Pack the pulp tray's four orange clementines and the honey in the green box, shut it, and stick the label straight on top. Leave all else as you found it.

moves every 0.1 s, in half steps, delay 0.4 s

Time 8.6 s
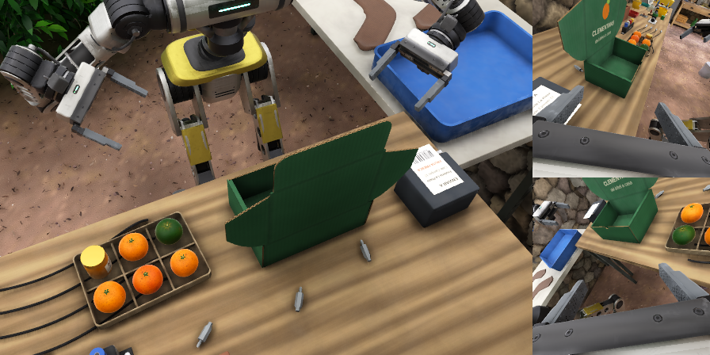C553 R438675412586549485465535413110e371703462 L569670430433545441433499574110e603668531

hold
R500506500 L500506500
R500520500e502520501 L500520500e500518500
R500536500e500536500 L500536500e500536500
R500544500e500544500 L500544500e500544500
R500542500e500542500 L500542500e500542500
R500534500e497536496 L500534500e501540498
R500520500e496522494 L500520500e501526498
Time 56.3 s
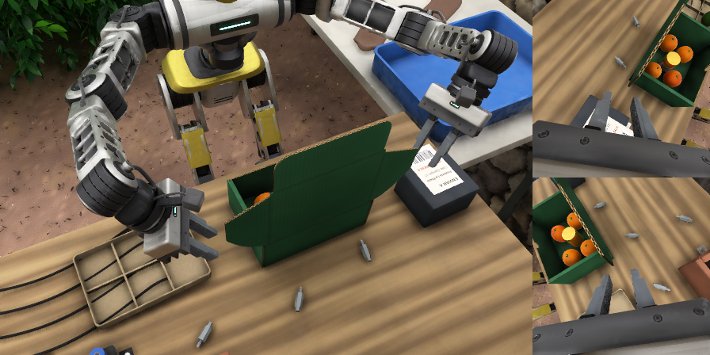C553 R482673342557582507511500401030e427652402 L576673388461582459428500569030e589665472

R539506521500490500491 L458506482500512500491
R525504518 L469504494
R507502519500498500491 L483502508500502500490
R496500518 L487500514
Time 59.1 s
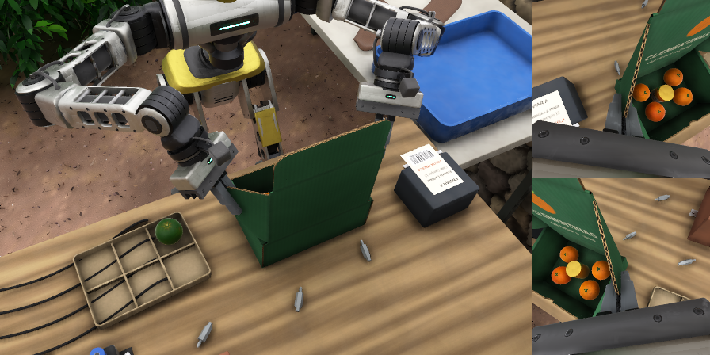C553 R492675361550582471450500413002e404654406 L555674391491581443401500515003e592668476

R512506517495536497500 L479506501495464497500
R510508516491534496500 L479508503490466498500
R509510518488532492500 L480510504486468496500
R508514517483528490500 L482514505481472493500
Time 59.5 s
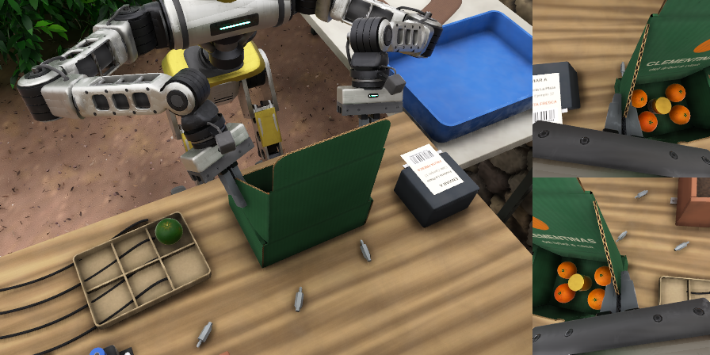C553 R495675364540581458428500431002e405651406 L551675391508581442401500487003e589666472

R506518516479524488500 L483518508477478493500
R499522515476516486500e493506501 L487520509473486492500e502508501
R496524514471506486500 L490524511470492488500e509502509
R494526513469502485500 L492526512469498485500e512504512
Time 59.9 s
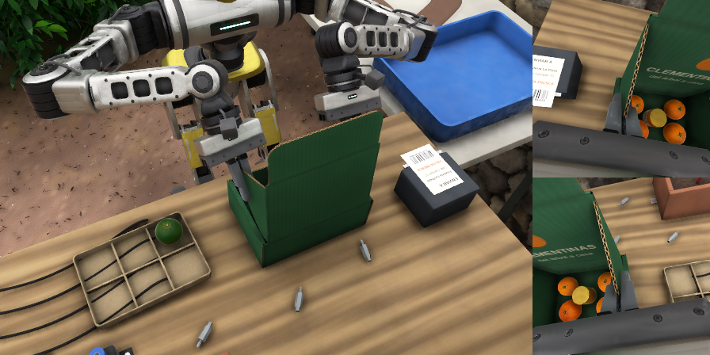C553 R497676368532574441413499451002e408649406 L547676392526574438407501462003e585665467

R495528511469502485500 L494526513469500485500e510496511
R496528509470500488500 L495526511471500486500e506490507
R497524507476500491500 L497522507477500489514e503486504
R497516505486500493500 L498514504486500493500e500496500
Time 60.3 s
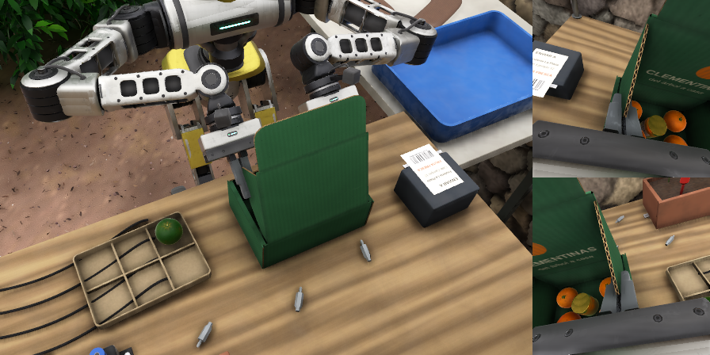C553 R497681371534556425409501459002e407651406 L544681394538556426411499454002e585667467

Le502498501
L499502502
hold
hold
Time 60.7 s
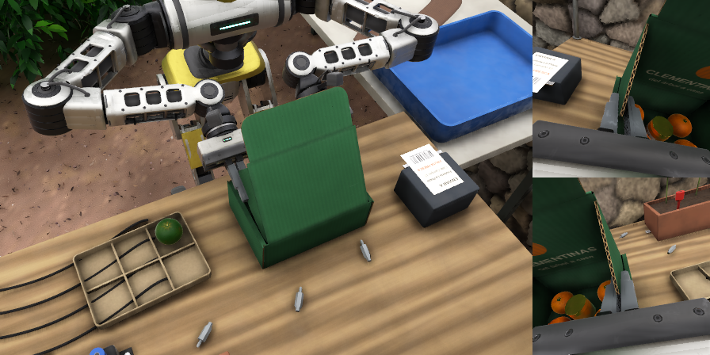C553 R496686373539534414409502459002e404659405 L543686396542534416411498454017e587665470

hold
L487500527511500505500e497470501
L475498552523502511500e496442505
L478492565527502513500e505446513
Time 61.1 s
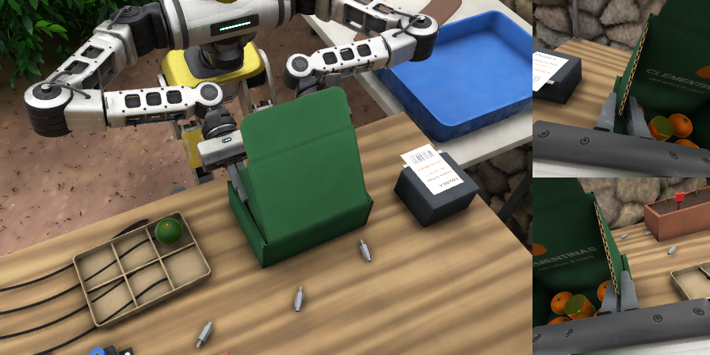C553 R496686373539533414409502459002e404660405 L543686396543534416411498454017e587665469

L495484566527500513500e513462524
L523466553525502512500
L544444534520508509500
L539424503515516505500
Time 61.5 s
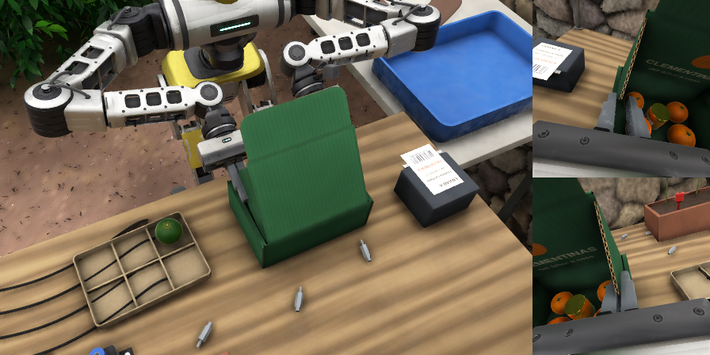C553 R496686373539533414409502459002e404660405 L540686404540545420411498455017e586659470

L523412475511524501484
R500502500 L510404465509528500500
L505402467508526502500
L496402471506526501500
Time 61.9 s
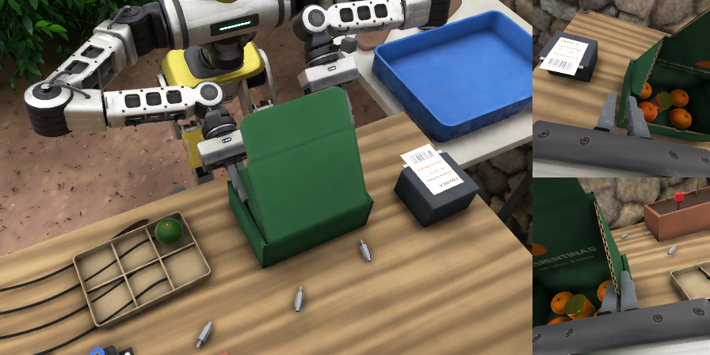C553 R496686373539533414409502459002e404660405 L545676414532561427409498458017e592652480

L483406474507528499500e478460490
L460422468509532500500
L437442461509532500500
L418474454509530500500
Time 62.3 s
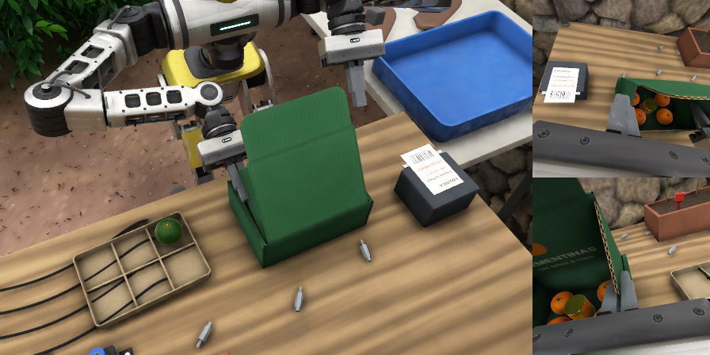C553 R496686373539533414409502459002e404660405 L547655407517566427403500477000e593646485

L410502457507528499500
L416520471506522501500
L432530490504516500500
L453540515502510501500
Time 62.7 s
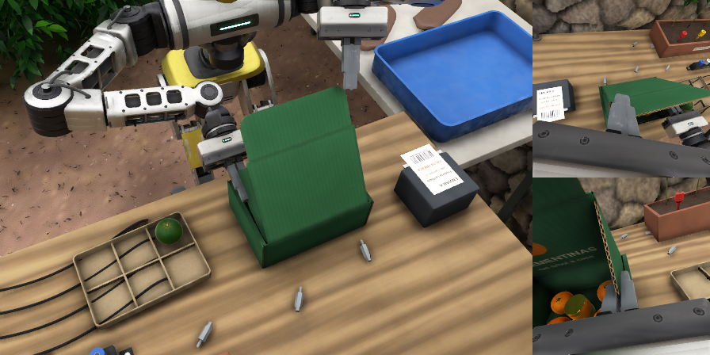C553 R496686373539534414409502459002e404660405 L537640399500571430400501500000e586638479

L471550533
L485564533
L491574520
L499578502
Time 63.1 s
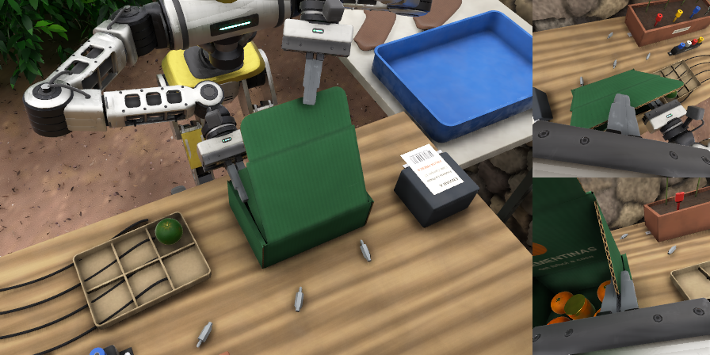C553 R496686373539534414409502459002e404660405 L520645395490574434401500516000e577638469

L508576488
L514564476
R500502500504502502514 L516552472
L511530481
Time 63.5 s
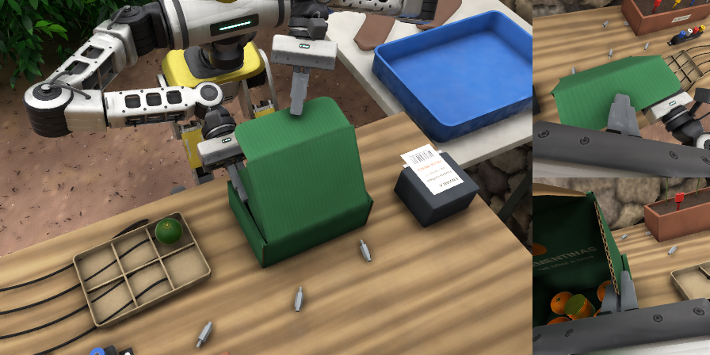C553 R496686373540533414409502459002e404660405 L516658400489574433401500517000e581643469

L506516492
hold
hold
R501500498 L504506497
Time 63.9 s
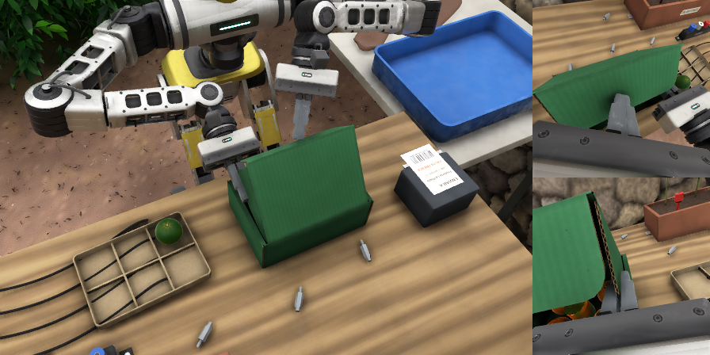C553 R496686373539534414409502459015e404660405 L518669396488574434401500517000e583650469

hold
hold
R487500527511498505500
R475498552522498510500
R464492558528500511500
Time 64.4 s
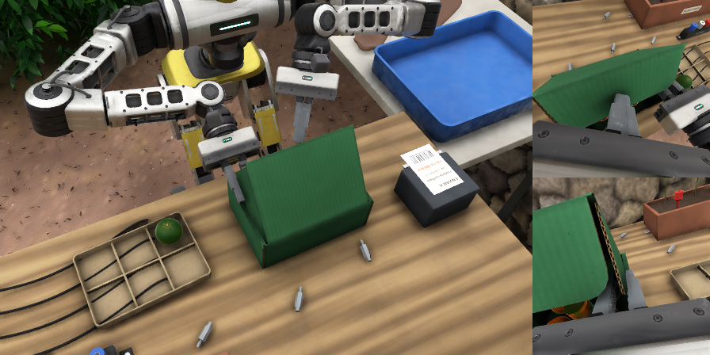C553 R496686373538535414409502460016e405659405 L519670396488574434401500517000e583651469

R454488547530500512500
R448476517523498511500e446474530
R448464489519494511500
R473458469514482509500
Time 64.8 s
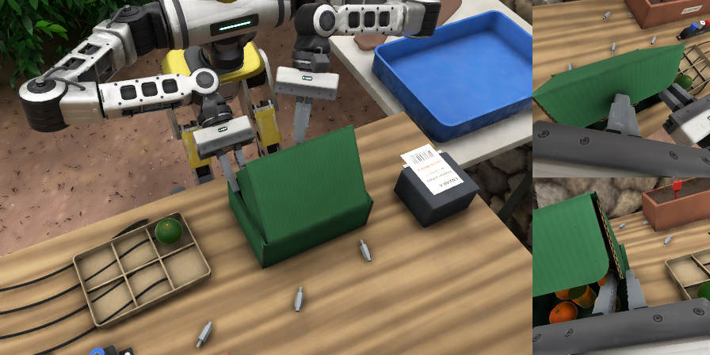C553 R492686381537545419409502459016e403658406 L519670396488574434401500517000e583651469

R501454461509470509500
R519450456507466508500
R526450455506466507484
R534452456505466509500
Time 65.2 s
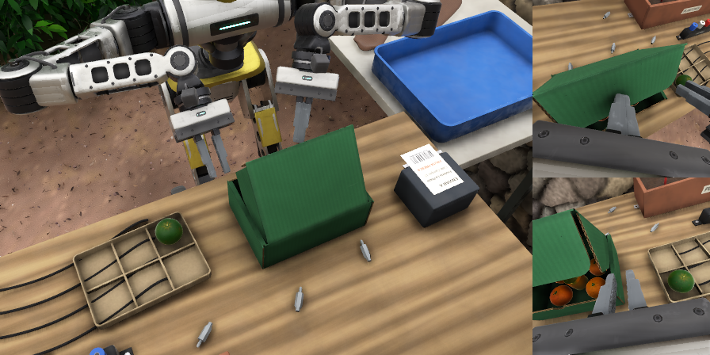C553 R482679383536561429410501456016e392653411 L519670396488574434401500517000e583651469

R539456459505466509500
R544460463505466509500
R547468471505466509500
R553476485506466507500
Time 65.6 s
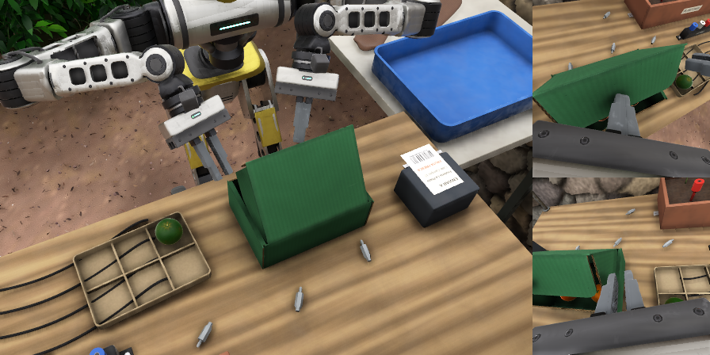C553 R486669373548567443424499435000e390651413 L519670396488574434401500517000e583651469

R556486498506466507500
R561498511505466509500
R564508524505466509500
R559510530506470507500e553492490
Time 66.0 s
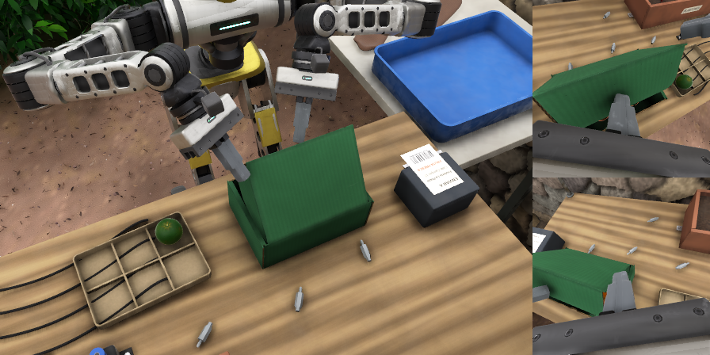C553 R496660367556572460444498417000e400648409 L519670396488574434401500517000e583651469

R547512531505476504500 L503508499
R517524539503486504500 L498524510
R488540548 L492542521
R477542544 L492552523e507516503
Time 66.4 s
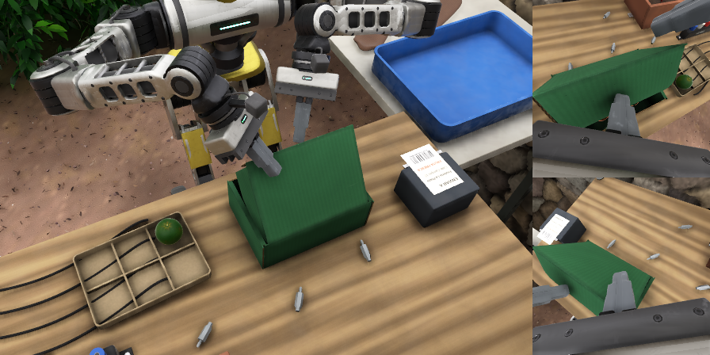C553 R509660371559577478467499406000e413646405 L519670396488574434401500517000e583651469

R481542535 L492556521e509518504
R486546529 L495560515e508524502
R488546525 L498556514e504524500
R489548523 L501520525e507506508
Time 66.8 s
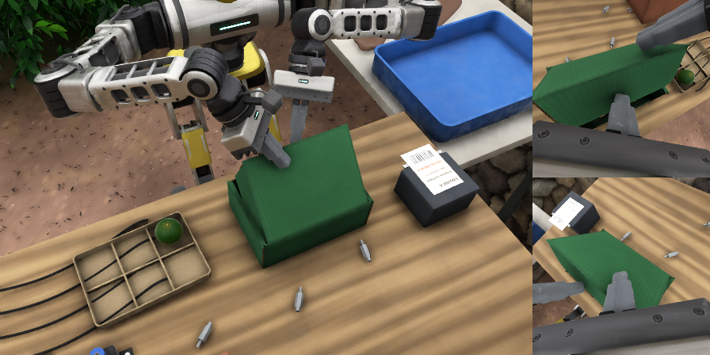C553 R511666380559579485475500403000e415647405 L517675399489574434401500517000e584652469

R489552519 L504480537e510484516
R490552515 L504462542
R493550510 L502468538
R495544506 L500482522
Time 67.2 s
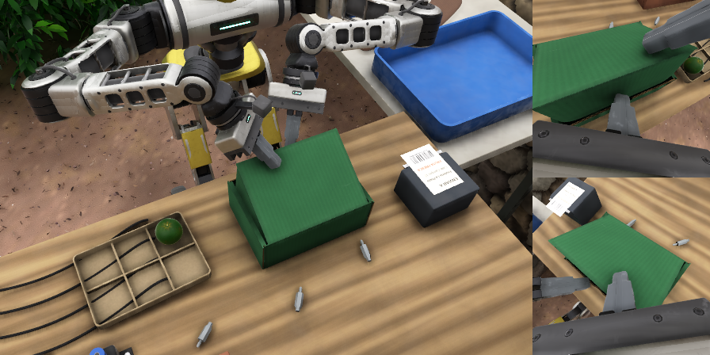C553 R508676386560579484475500403000e407651405 L515686403488574434401500517000e586657470

R496534503 L501492507
R499526502
R500518500
hold
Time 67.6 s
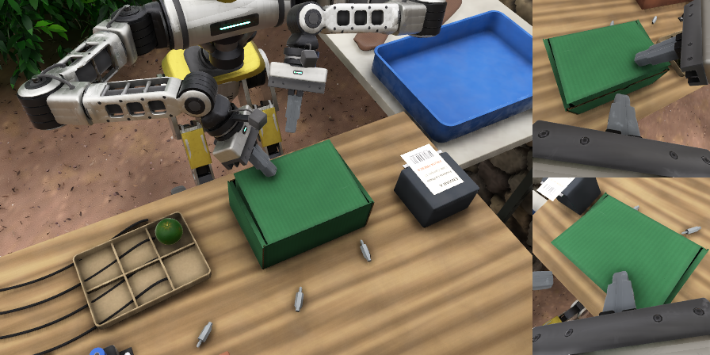C553 R507686389560579485475500403000e404656405 L516679412489574434401500516000e588653473

R500504500
hold
hold
R500488500499496502500 L523506511498508490525
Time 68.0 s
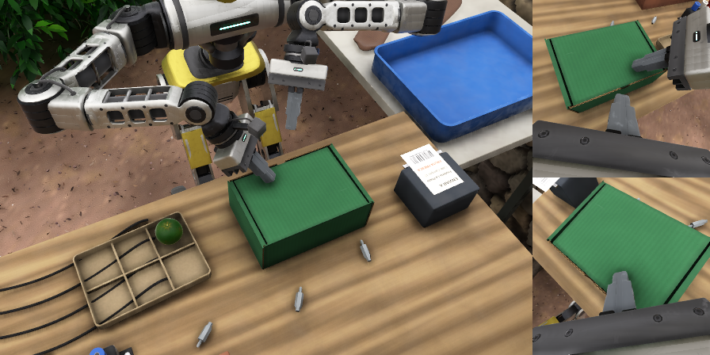C553 R506691389559579485475500403000e403658405 L516679412489574434401500516000e588653474

R500474500500490504500 L548510525493516481500
R502464490500486504500 L562510532492522479500
R505468476501482507500 L563510530493524477500
R508482460501480507500 L565512526492524474500
R509494449501482507500 L568514521492522474500
R509500444500482509500 L569514513492522474500
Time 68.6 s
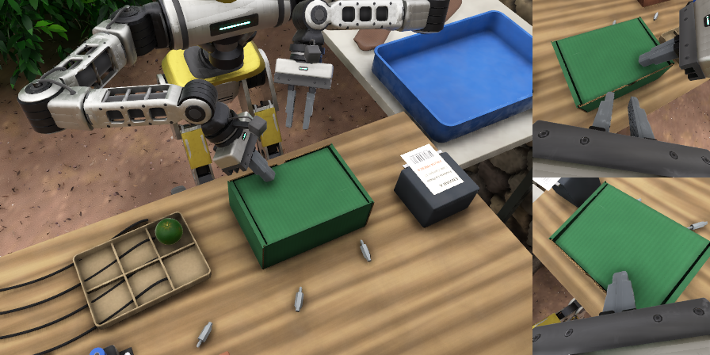C553 R506689389559580487479500402000e404657405 L521680414490574433403507522025e592654478

R509498444500482509500 L570514507492524474500
R510498447499482506500 L571516500494524475500
R507498452500484504500 L571516494494524475500
R505498462500488504500 L572516492492524474500
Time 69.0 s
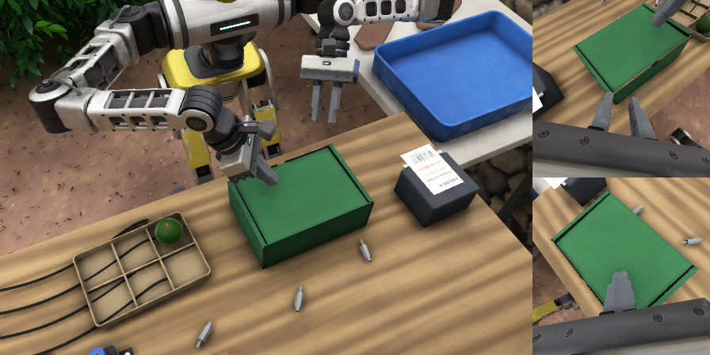C553 R508684381556583495492500400000e410656403 L535682421492571430411526538025e601658495

R503500475500492504500 L572516492492522474500
R502500487 L571514494491522476500
L572516492491524476500
L572516492492524474500
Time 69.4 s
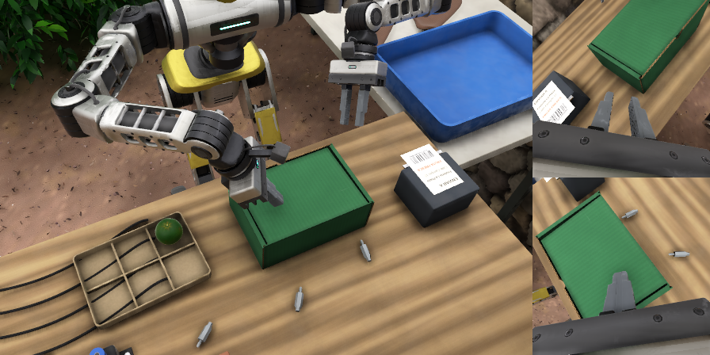C553 R510684370551586503506500400000e421656402 L551686421492569428426544551025e604663511

L570516493492524474500
L563514494493520477500
L552510494493516481500
L529506496496510489500
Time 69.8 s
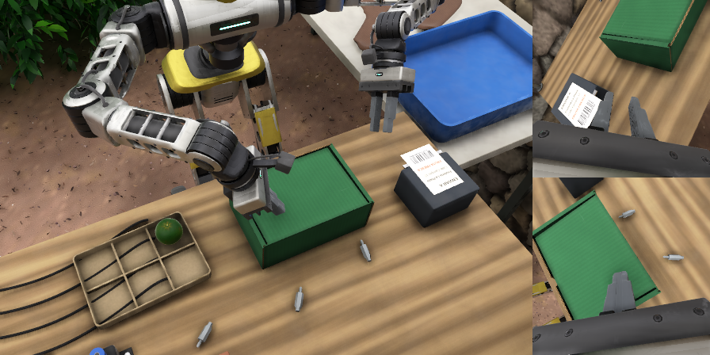C553 R510684367549587505510501400000e425656401 L565688420492567426443558558025e605666523

hold
L500500500501500498500
hold
hold
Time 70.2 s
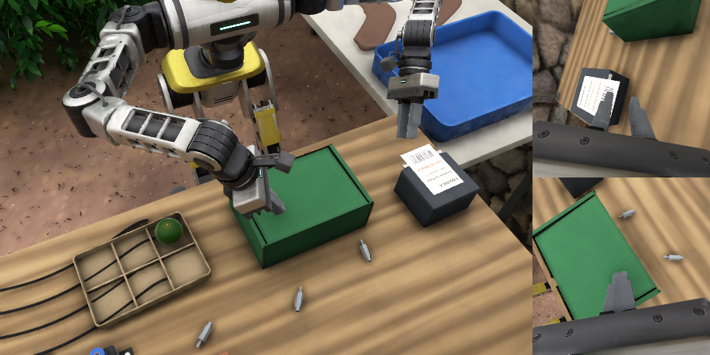C553 R510684367549587505509500400000e425656401 L580692418491564424466570563025e604668529

L507508486
L513518473500502500500
R501500498e499500502 L517516468e503496475
Re499494502 L517506468
